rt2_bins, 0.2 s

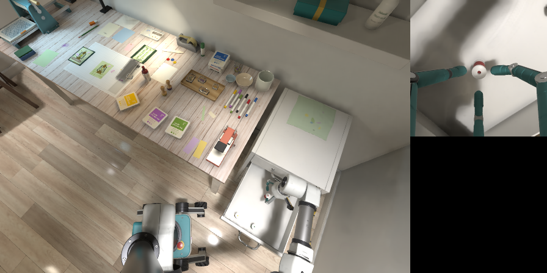R 598 186 77, 0 0 -100, -97 23 0, 44, tips 0 -28 199, 25 14 199, -24 14 199. Base. Camera 245 59 1139, 1 42 -91, 100 -3 -1

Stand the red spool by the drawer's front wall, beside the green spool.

0 127 128 109 128 128 128 191 128 128 128 128 128 128 128 128 128 128 128 128
